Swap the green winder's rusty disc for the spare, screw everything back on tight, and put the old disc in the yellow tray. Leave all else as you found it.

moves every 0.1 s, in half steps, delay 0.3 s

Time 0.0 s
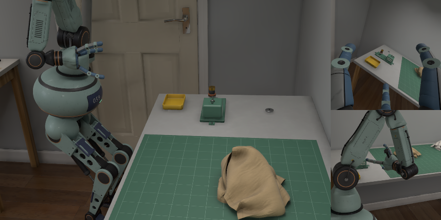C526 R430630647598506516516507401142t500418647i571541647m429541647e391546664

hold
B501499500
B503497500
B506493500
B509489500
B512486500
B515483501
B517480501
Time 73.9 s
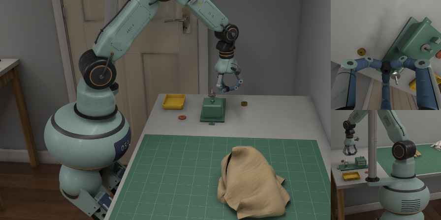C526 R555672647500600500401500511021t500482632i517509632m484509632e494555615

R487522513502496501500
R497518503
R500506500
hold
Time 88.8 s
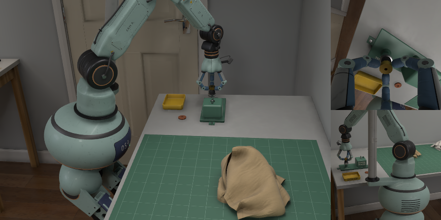C526 R544677656500600499506499400030t500477631i520511631m480511631e493555620

R502500501500392500500
R500500500500388500500
R498500499500390500500
R500500500500392500500
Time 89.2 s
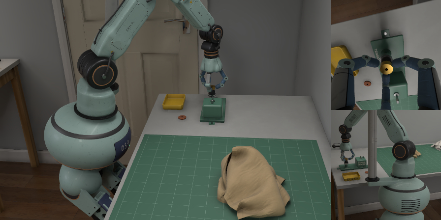C526 R544677656500600500571500429032t500476632i521512632m480512632e493555620

R501500498500390500500
R501500498498390499500
R500500500498390499500
R499500502500390500500
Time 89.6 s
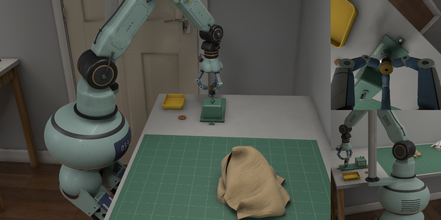C526 R544677656500600500600500506032t500476632i521512632m480512632e493555620

R500500500500392500500
R500500500498392499500
R500500500498390499500
R502500501500388500500
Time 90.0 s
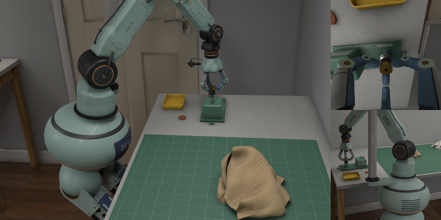C526 R544677656500600500563500578032t500476632i521512632m480512632e493555620

R502500501500392500500
R500500500498392499500
R498500499498390499500
R500500500500390500500
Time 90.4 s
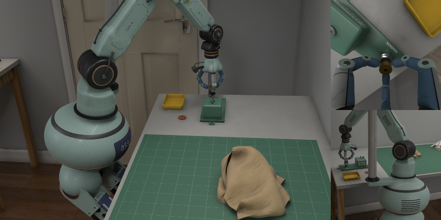C526 R544677656500600500484500599032t500476632i521512632m480512632e493555620

R500500500500390500500
R500500500498390499500
R500500500498392499500
R500500500500400500500
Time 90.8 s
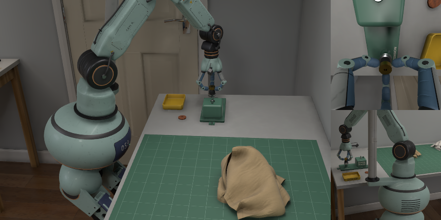C526 R544677656500600500417500555032t500476632i521512632m480512632e493555620

R500500500500414500500
R500500500500450500500
hold
hold
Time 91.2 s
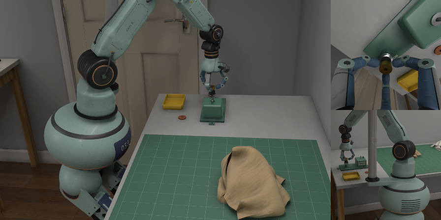C526 R544677656500600500402500479032t500476632i521512632m480512632e493555620

hold
R500500500500502500500t500505500i496498500m504498500
R500500500500506500500
R500500500500514500500t500505500m504498500
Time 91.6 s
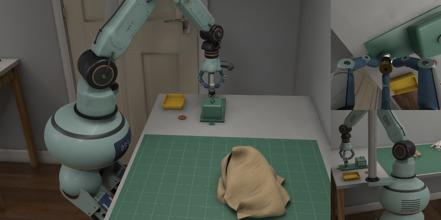C526 R544677656500600500409500458032t500476632i521512632m480512632e493555620

R500500500500528500500t500501500i496498500m504497500
R500500500500560500500t500499500i499500500m500499500
R500500500500592500500t500501499i497498498m503497498
R500502500500606500500t500504497i494497496m506496495
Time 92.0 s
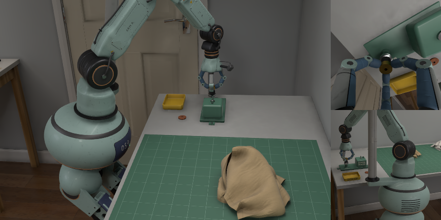C526 R544677656500600500405500469024t500480633i518510633m483511633e493555620

R501502498500608500500t500506496i493496495m508495494
R501500498502610501500m507495495
R498498499502610501500t500506498i493496496m507495496
R498498499500610500500
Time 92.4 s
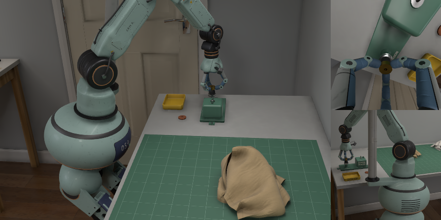C526 R544677656500600500406500533023t500480632i517509632m484510632e493555620

R498500499500608500500m508495496
R498500499502608501500
R498500499502608501500
R498500499500608500500
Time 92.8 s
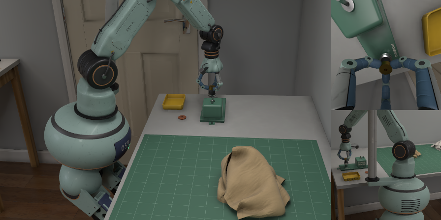C526 R545677656501600500471500596022t500481632i516509632m483510632e493555620

R498500499500612500500
R498500499502610501500
R497500500502608501500
R499500502500608500500
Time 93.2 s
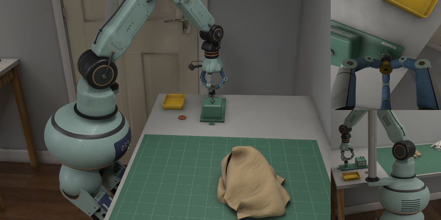C526 R545677656501600500542500591022t500481632i516510632m484510632e493555620

R499500502500610500500
R499500502502610501500
R500500500502610501500
R500500500500610500500
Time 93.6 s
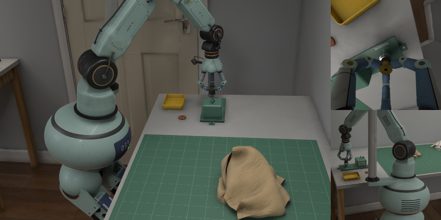C526 R545677656500600499595500530022t500481632i516510632m484510632e493555620

R499500502500608500500
R499500502500610500500
R500500500500612500500
R500500500500610500500
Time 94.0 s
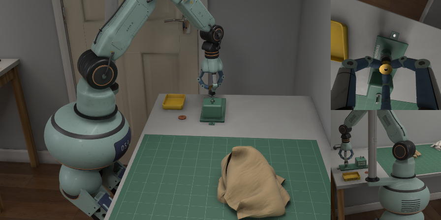C526 R545677656500600500586500450022t500481632i516509632m484510632e493555620

R500500500500610500500
R500500500500610500500
R500500500500610500500
R500500500500600500500
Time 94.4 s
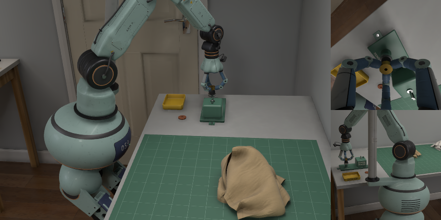C526 R544677656500600500521500402022t500481632i516509632m484510632e493555620

R500500500500586500500
R500500500500548500500
hold
R500500500500502500500
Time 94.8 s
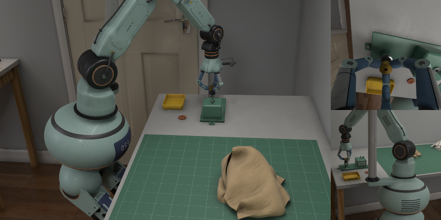C526 R544677656500600500440500420022t500481632i516509632m484510632e493555620

hold
Rt500504498i495496497m505496496
R500500500500498500500t500501499i498499499m502498499
R500500500500494500500t500499500i501501500m499500500
R500500500500486500500t500497500i503502500m497502500
R500500500500472500500t500496500i503502500m497502500
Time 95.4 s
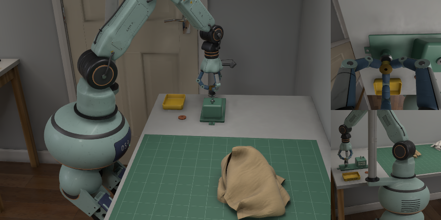C526 R544677656500600500435500424022t500481632i517509632m484510632e493555620

R500500500500440500500
R500500500498408499500m498501500
R500500500498394499500
R500500500500390500500i501500500
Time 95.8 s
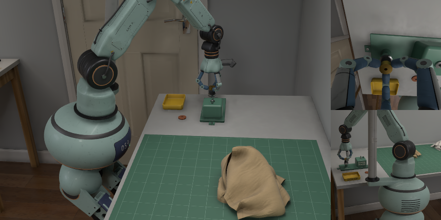C526 R544677656500600500450500414029t500477632i519511632m481511632e493555620

R501500498500390500500
R501500498500390500500m499500500
R500500500500390500500
R500500500500390500500
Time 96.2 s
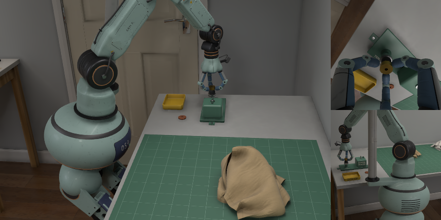C526 R544677656500600500526500404031t500476632i520512632m480512632e493555620

R500500500500392500500
R500500500500390500500
R500500500500390500500
R500500500498392499500
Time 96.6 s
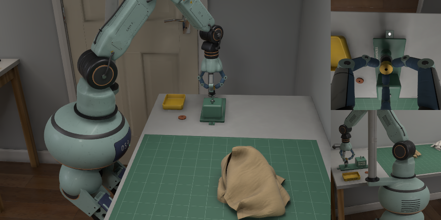C526 R544677656500600500584500446032t500476632i521512632m479512632e493555620

R500500500498390499500
R500500500500390500500
R502500501500388500500
R502500501500390500500
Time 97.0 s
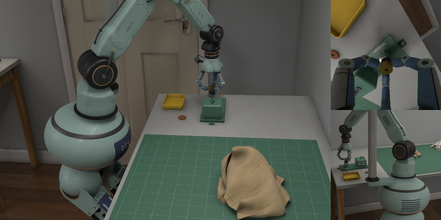C526 R544677656500600500597500526032t500476632i521512632m479512633e493555620

R500500500498392499500
R498500499498392499500
R500500500500392500500
R500500500500390500500
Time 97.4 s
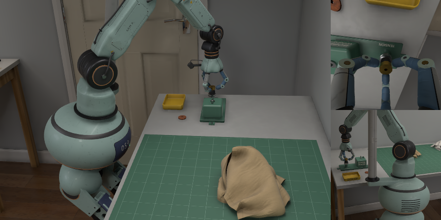C526 R545677656500600500545500589032t500476632i521512632m479512633e493555620

R500500500498388499500
R500500500498390499500
R500500500500392500500
R500500500500390500500
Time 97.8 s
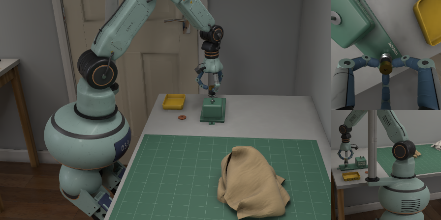C526 R544677656500600500465500594032t500476632i521512632m479512633e493555619

R500500500498392499500
R500500500498392499500
R500500500500402500500
R500500500500418500500
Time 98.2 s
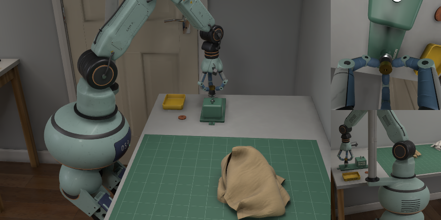C526 R545677656500600500407500537032t500476632i521512632m479512633e493555620

R500500500500452500500
R500500500500482500500
hold
hold
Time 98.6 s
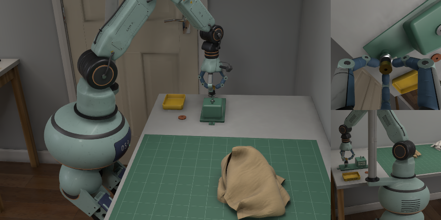C526 R545677656500600500406500465032t500476632i521512632m479512633e493555620

R500500500500504500500t500505500i496498500m504498500
R500500500500506500500
R500500500500514500500t500505500i496498500m504498500
R500500500500528500500t500503500i496498500m504498500
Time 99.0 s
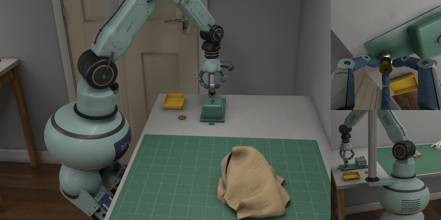C526 R545677656500600500409500458032t500476632i521512632m479512633e493555620

R499500502500560500500t500499500i499500500m501500500
R499500502500592500500t500501499i496498498m503498498
R500502500500606500500t500504497i493497496m506496496
R500500500500610500500t500506496i492496494m507494494
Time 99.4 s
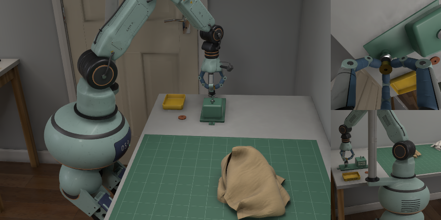C526 R545677656500600500405500469024t500480633i518510633m483510633e493555620

R500500500502610501500i493496495m506494495
R500500500502608501500m506495496
R501498498500608500500
R500498500500610500500
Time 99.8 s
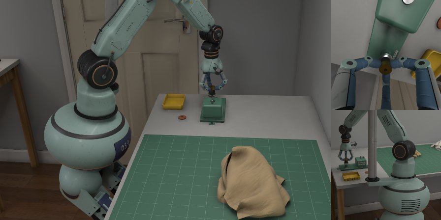C526 R544677656500600500410500544022t500480632i516509632m484510632e493555620

R500498500500610500500
R498498499502610501500
R498498499502612501500
R498498499500612500500
